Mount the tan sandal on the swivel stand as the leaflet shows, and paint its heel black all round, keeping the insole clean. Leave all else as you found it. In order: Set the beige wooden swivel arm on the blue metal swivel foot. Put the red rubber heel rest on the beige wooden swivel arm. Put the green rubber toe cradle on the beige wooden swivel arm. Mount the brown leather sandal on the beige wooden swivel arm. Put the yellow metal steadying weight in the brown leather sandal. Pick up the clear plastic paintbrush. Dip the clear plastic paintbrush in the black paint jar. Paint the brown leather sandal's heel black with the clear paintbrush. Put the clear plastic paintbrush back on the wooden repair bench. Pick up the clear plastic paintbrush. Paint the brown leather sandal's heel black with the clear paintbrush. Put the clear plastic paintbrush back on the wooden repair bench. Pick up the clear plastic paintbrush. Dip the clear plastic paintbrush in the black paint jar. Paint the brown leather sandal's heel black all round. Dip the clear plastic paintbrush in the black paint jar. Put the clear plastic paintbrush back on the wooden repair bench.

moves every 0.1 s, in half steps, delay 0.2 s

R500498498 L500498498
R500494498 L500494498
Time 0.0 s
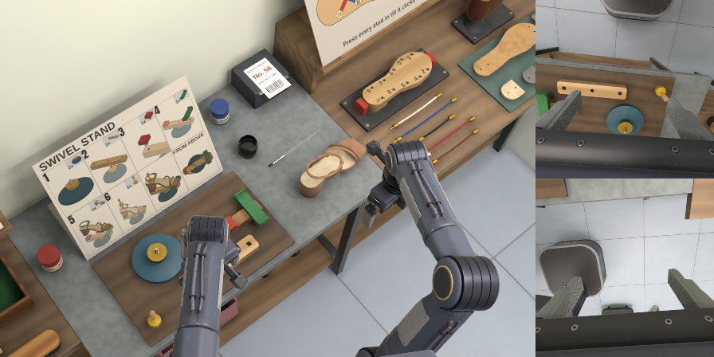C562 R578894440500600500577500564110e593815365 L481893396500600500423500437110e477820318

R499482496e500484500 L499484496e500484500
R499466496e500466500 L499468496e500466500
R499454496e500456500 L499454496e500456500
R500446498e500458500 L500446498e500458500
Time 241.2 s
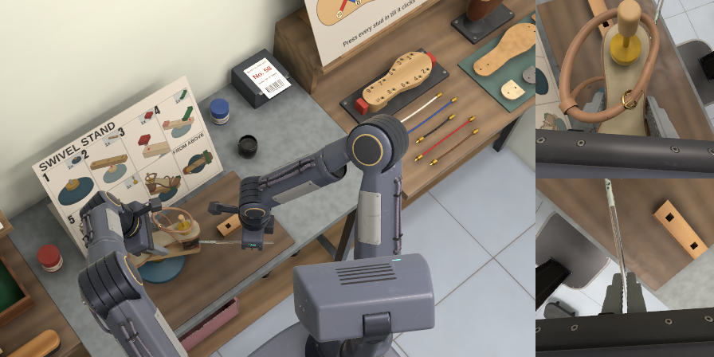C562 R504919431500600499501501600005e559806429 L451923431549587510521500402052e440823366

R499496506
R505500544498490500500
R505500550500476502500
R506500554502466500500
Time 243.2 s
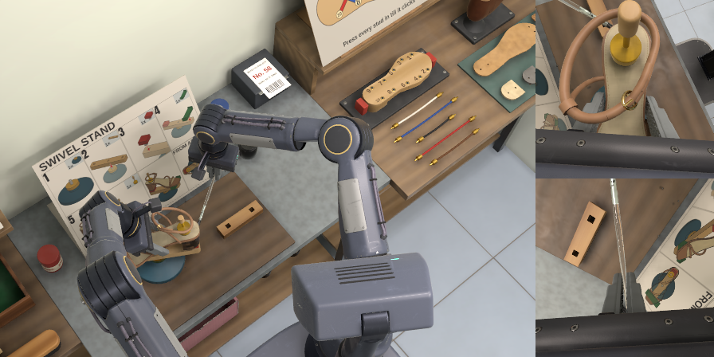C562 R481919474501600500404501529004e549833447 L451923431549587510520500402052e440823365

R481508493474550463500
R469508484475536471500
R480504487485522484500
hold
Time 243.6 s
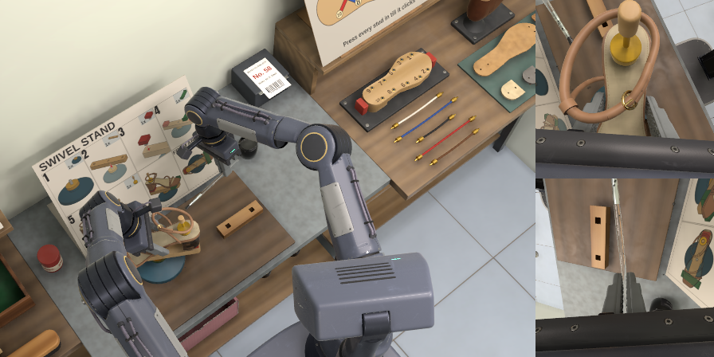C562 R485921476523595479431531565004e535843447 L451923431549587510519500402052e440823365

R499498496500502498500
hold
hold
hold
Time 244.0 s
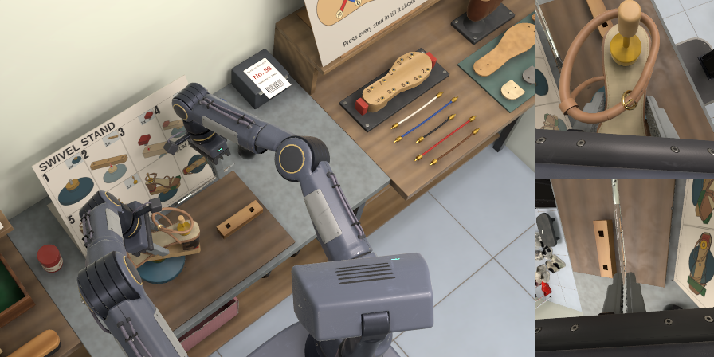C562 R483922475527592470440540569004e528850446 L451923431549587510519500402052e440823365

hold
hold
hold
hold
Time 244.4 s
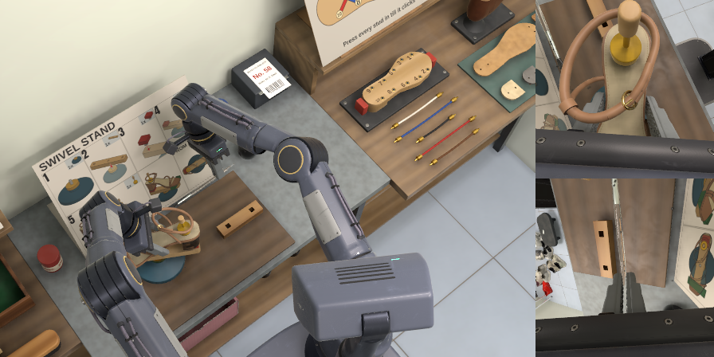C562 R483922475527591470440541569004e527851446 L451923431549587510519500402052e440823365

R491494493503500506500
R480490487508502513500
R458486476514508524500e533460505
R438482465521512533500e541450504
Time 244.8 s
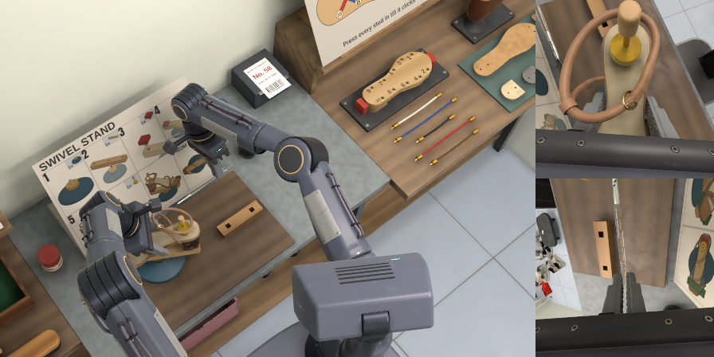C562 R482922475526592471440539570004e528850446 L451923431549587510519500402052e440823365

R427478460524512537500e540446498
R429478460524510537500e529450494
R445482470519508530500e521464493
R467488481509506519500
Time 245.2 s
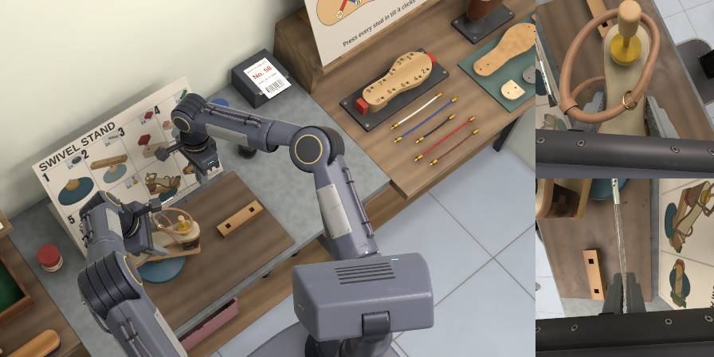C562 R470919469505598483439517577004e535839446 L451923431549587510519500402052e440823365

R485494492503504510500
hold
hold
hold
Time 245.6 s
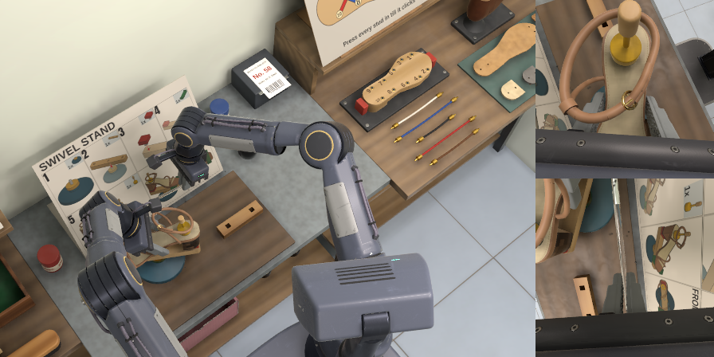C562 R462916465489599492442500581004e539834445 L451923431549587510519500402052e440823365

R519498491502504498500
R540498484502512498500
R569496475501520496500
R590498466501526494500
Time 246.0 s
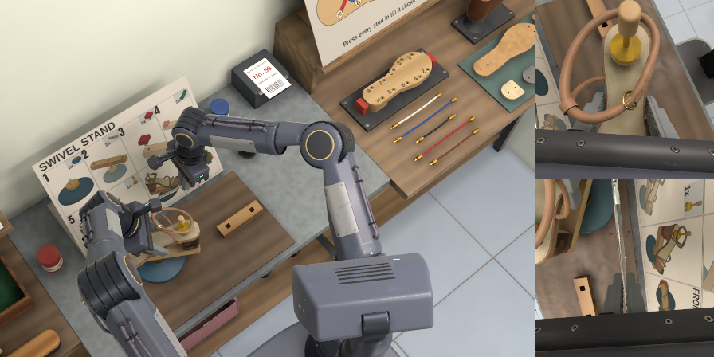C562 R463917464489599492442500582004e540833445 L451923431549587510519500402052e440823365

R603498458501532494500
R606498454501534492500
R606496454501534492500
R600496455501534492500e554450466
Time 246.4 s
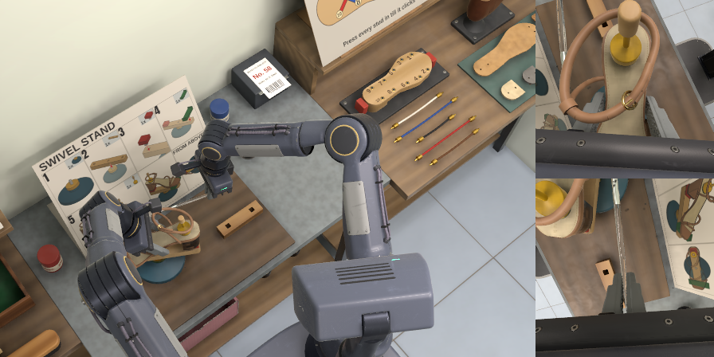C562 R480916458491600496459500591004e552821441 L451923431549587510519500402052e440823365

R604498450503538491500e553450460
R603498446503540491500
R585496445503542495500
R557496447502544502500
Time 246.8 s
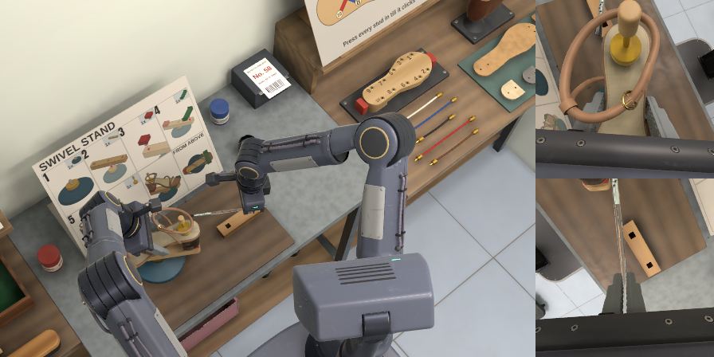C562 R502916448496600499484500599004e565809433 L451923431549587510519500402052e440823365

R519496449505548507500
R489496451506552513500
R471496452508552515500
R463496457508552515500
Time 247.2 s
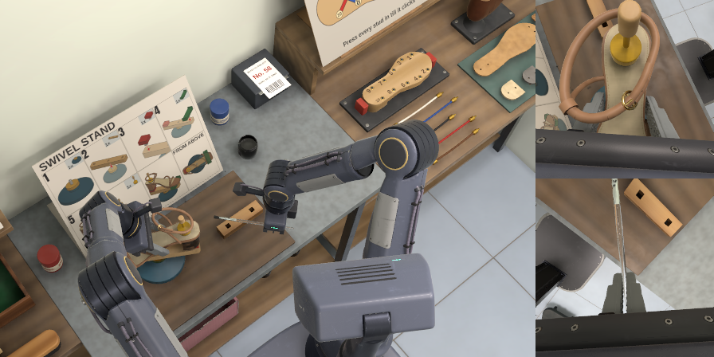C562 R515916437496600503516498599004e570800423 L451923431549587510519500402052e440823365

R456496460509554517500
R450496463509554517500
R447496468509552517500
R447496473506548515500e443496482
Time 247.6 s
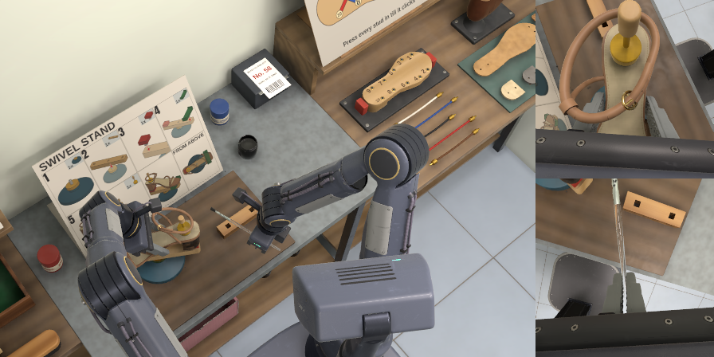C562 R507915428487598513553496585004e563796417 L451923431549587510519500402052e440823365

R459496482506538513500e456500488
R472498490503526510500e468500491
R487498494e483502494
R495498497500504502500e492502499
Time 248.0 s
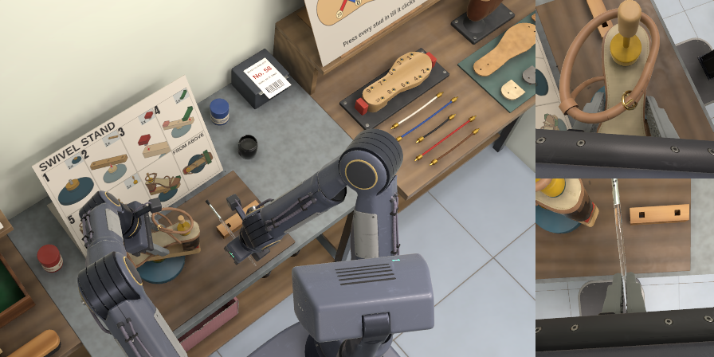C562 R497915423483596522577499564004e552794413 L451923431549587510519500402052e440823366

Re498502500
hold
R504500501502500498500
R517500516501492492500
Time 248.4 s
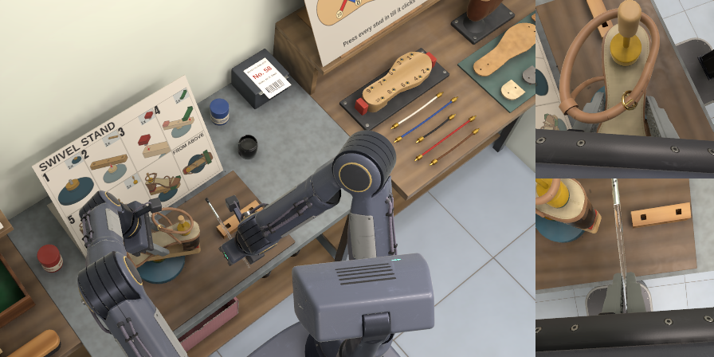C562 R495914422482595525582500558004e549794412 L451923431549587510519500402052e440823366

R532498536502482484500
R549496559502472473500
R562496578503464465500
R566492591504458461500
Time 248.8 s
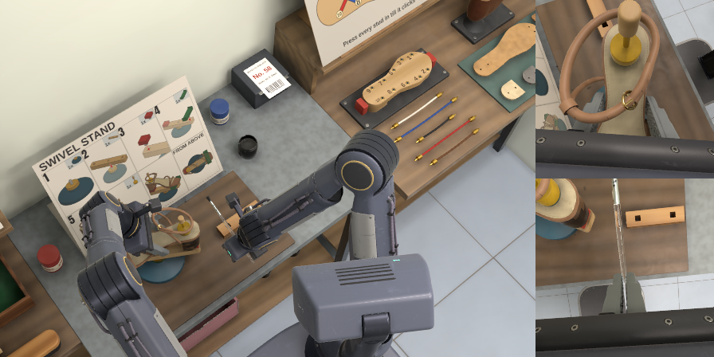C562 R498915426486596524578495562004e552795413 L451923431549587510519500402052e440823366

R566488601504454459500
R558484605504452457500
R550482606504454457500
R540480607506454457500
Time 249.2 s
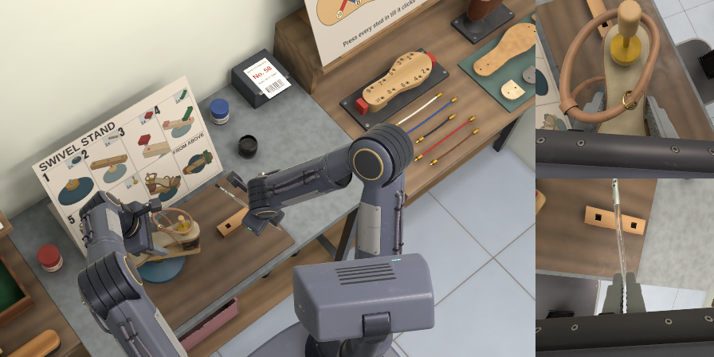C562 R511913445506597525552476582004e558797419 L451923431549587510519500402052e440823365

R533478610506454457500
R524478608506454459500e481530533
R515480603506456461500
R507480600506456461500
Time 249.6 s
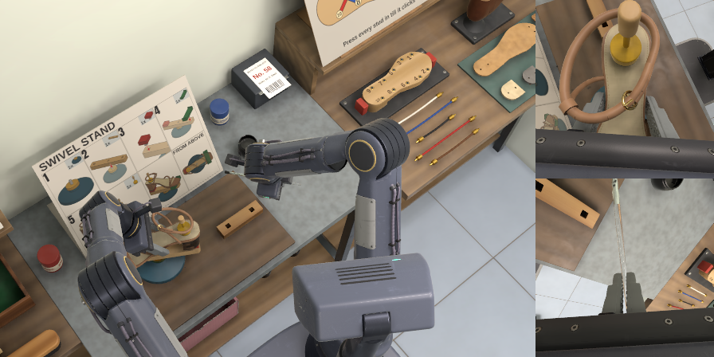C562 R521909468526591532513464592004e557802424 L451923431549587510519500402052e440823365

R502478605506452457500
R491480604504452457500
R485482603506452457500
R479486592506454461500
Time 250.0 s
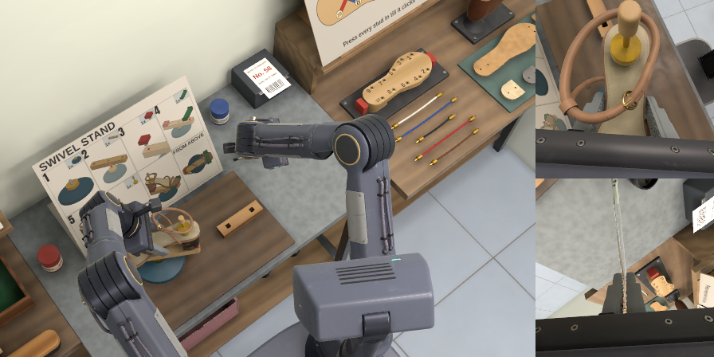C562 R523906490539581545472464589004e551808431 L451923431549587510519500402052e440823365

R474490585505456463500
R466494582504454461500
R461498579506454461500
R459506575506456461500
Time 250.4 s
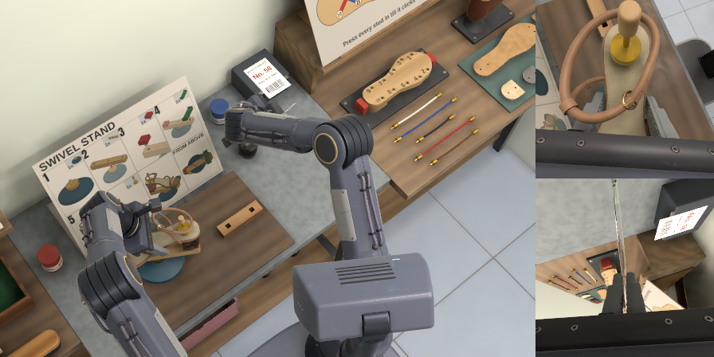C562 R521903509544568558439475575004e543817436 L451923431549587510519500402052e440823365

R461514564505462467500
R468530541503474479500
R476542514501486492500e482544517
R482548491
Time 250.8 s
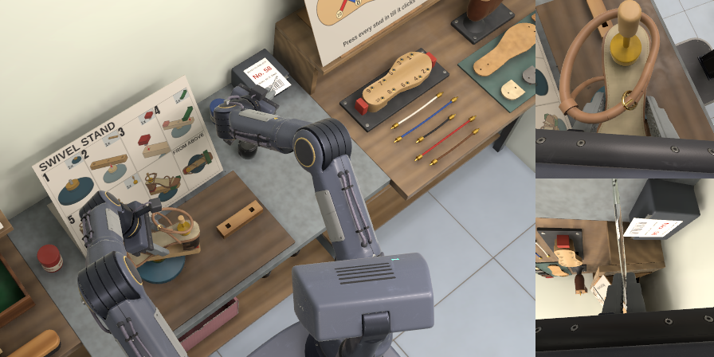C562 R513905527541553574414497550004e535827439 L451923431549587510519500402052e440823365

R487544478
R486538476
R489526481
R496514488
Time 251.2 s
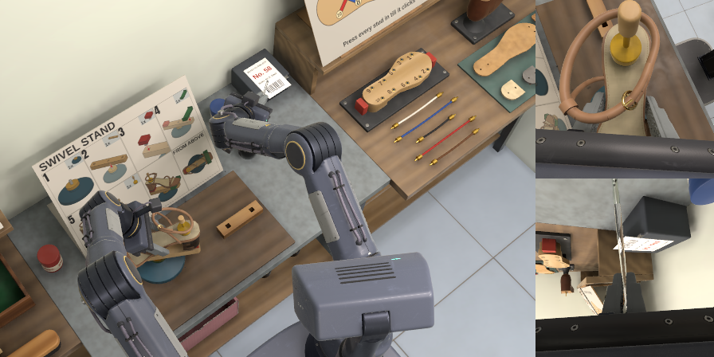C562 R509914527538552577411500545004e531833441 L451923431549587510519500402052e440823365

hold
hold
R500498498
hold
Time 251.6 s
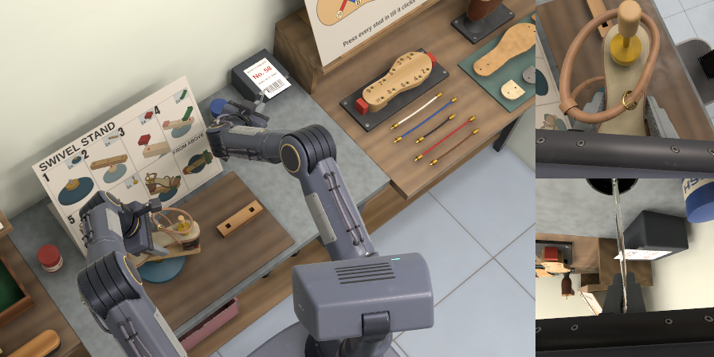C562 R507918525538552577411500545004e529835441 L451923431549587510519500402052e440823365

hold
R502492502
R505484505
R510468515
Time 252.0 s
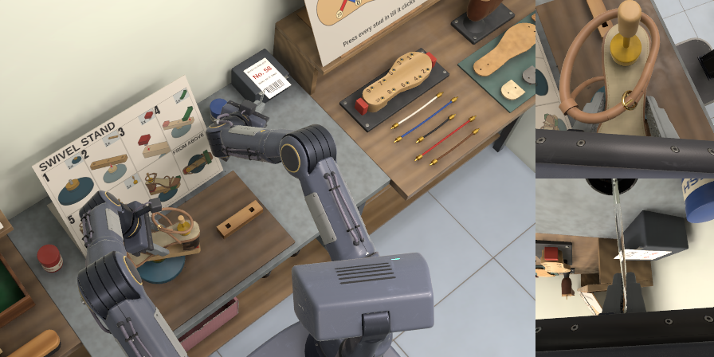C562 R507918525538552577411500545004e529835441 L451923431549587510519500402052e440823365

R513456520
R513450516
R509452503498502500500
R497466480488508504500
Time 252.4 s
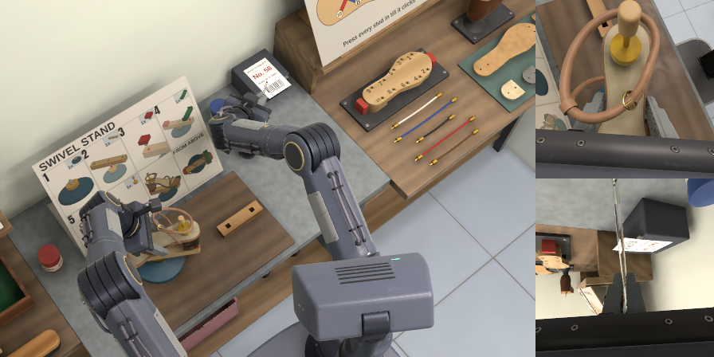C562 R509912528538552577411500545004e532832441 L451923431549587510519500402052e440823365

R484480460477514508500
R472500446465520511500
R463514439455524513500
R462524433451524513500
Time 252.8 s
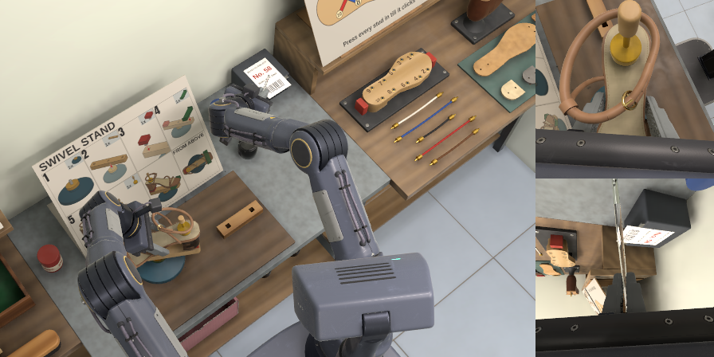C562 R509905525540559570413501549004e534828440 L451923431549587510519500402052e440823365

R460528425451524513500
R459530417452526515500
R454534408450528516500
R455534404452526515500
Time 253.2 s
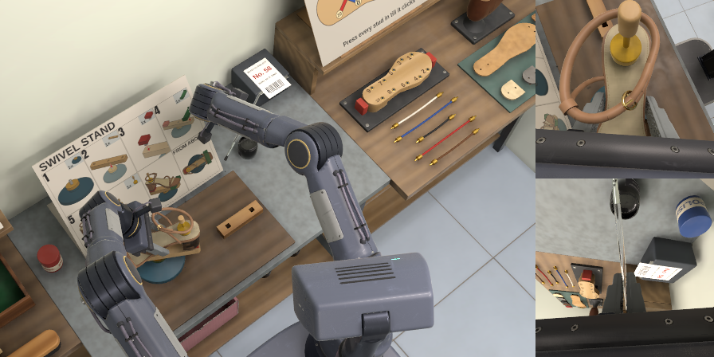C562 R500910512543581539422512562004e531833442 L451923431549587510519500402052e440823365

R457534401451526513500
R459534399453526513500e488556512
R459534399455526513500
R470522424467518509500
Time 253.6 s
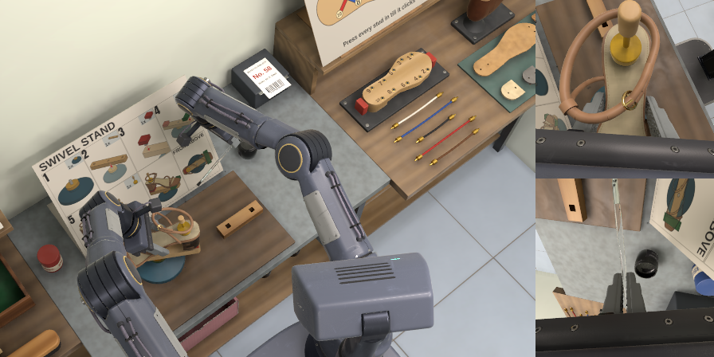C562 R490917492537593499433527569004e527843443 L451923431549587510519500402052e440823365

R480512448479512507500
R492506475490506503500
R498502488
R499500496
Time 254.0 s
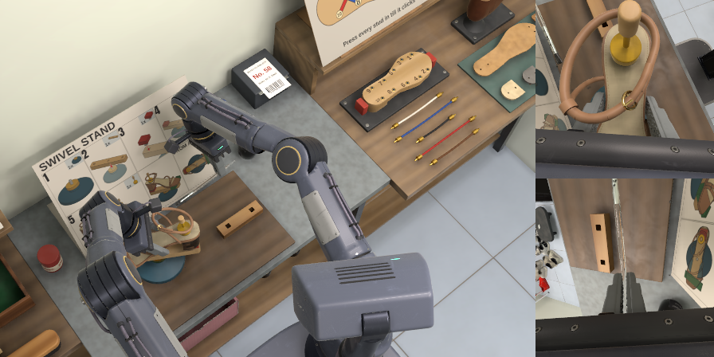C562 R484922477529592473439539569004e527849445 L451923431549587510519500402052e440823365

hold
hold
hold
hold
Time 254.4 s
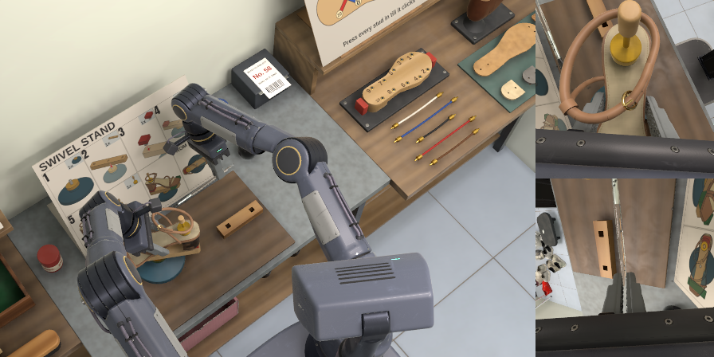C562 R483923475527591470440541569004e527850445 L451923431549587510519500402052e440823365

hold
hold
hold
hold
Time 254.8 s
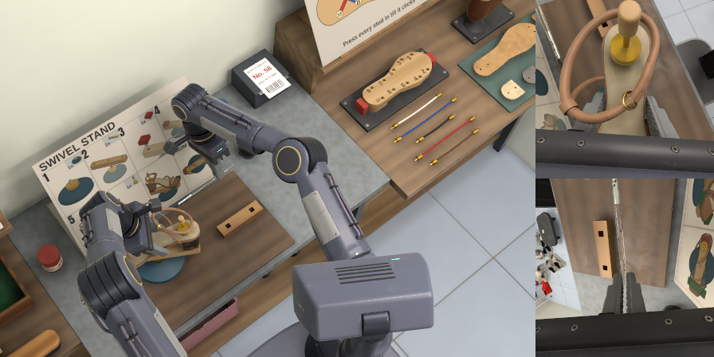C562 R483923475527591470440541569004e527850445 L451923431549587510519500402052e440823365

hold
hold
hold
hold
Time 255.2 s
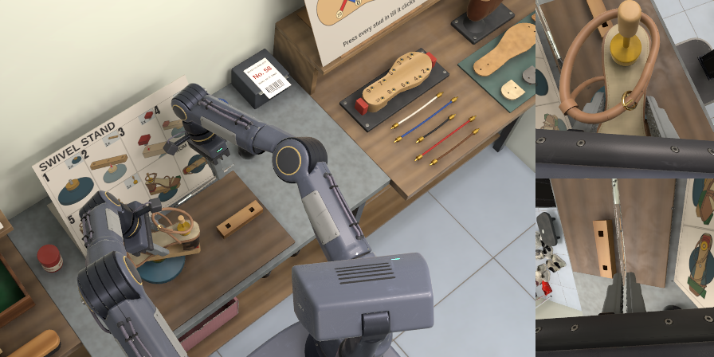C562 R483923475527591470440541569004e527850445 L451923431549587510519500402052e440823365

hold
hold
R507498493512504510500
R512498488523506519500
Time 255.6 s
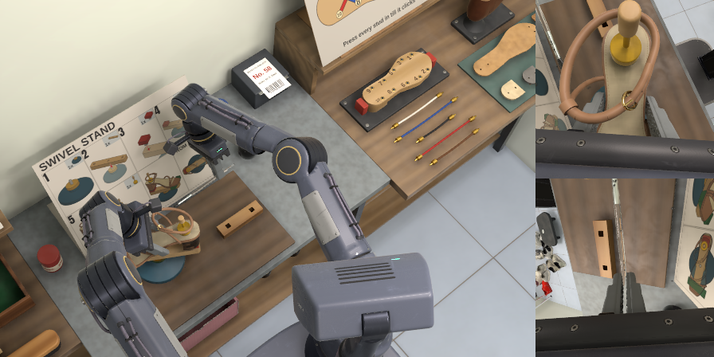C562 R483923475527591470440541569004e527850445 L451923431549587510519500402052e440823365

R518496483530508526500
R517498479535510529500
R526496472534514527500
R542496455525522518500
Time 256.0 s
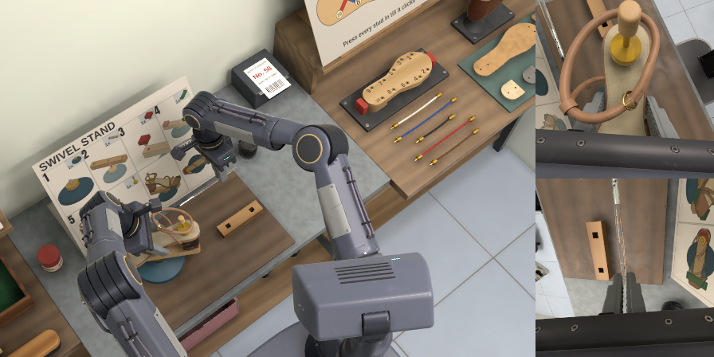C562 R485923473516597483439523576004e539837446 L451923431549587510519500402052e440823365

R556496443512526510500
R566498442503528504500
R566498442500526500500
R556496445500524500500
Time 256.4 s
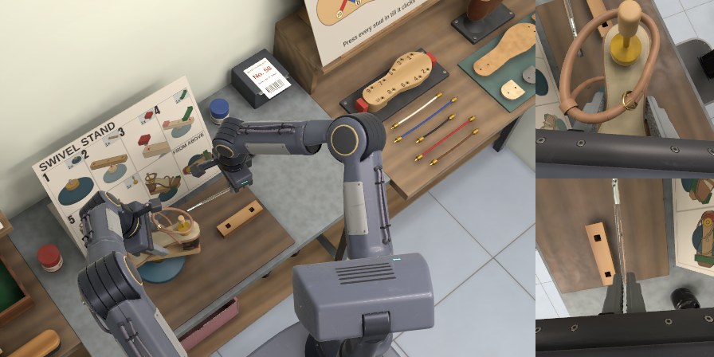C562 R493922465501600500449500586004e553820441 L451923431549587510519500402052e440823365

R534496455500520500500
R491498479
R466500491e477516511
R485500478
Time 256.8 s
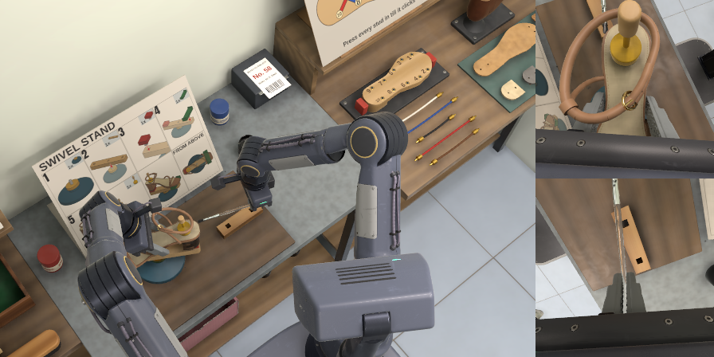C562 R504922455500600501464499593004e560812435 L451923431549587510519500402052e440823365

R510498460500506500500
R521498450500516500500
R520498446498526500500
R517500439498534500500
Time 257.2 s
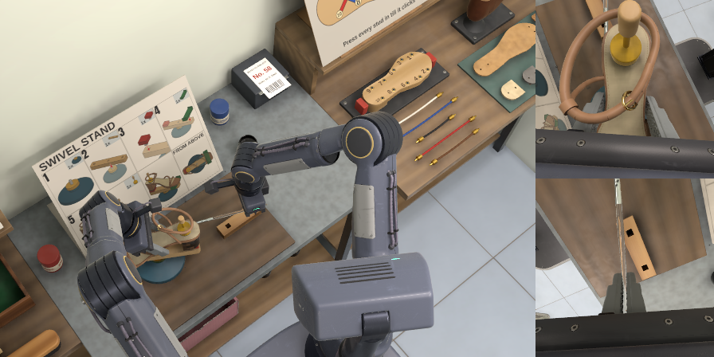C562 R501922451500600501470499595005e558811435 L451923430549587510518500402052e440823365

R512498431498540500500
R509500424500546498500
R502500419500550498500
R492498416498552500500
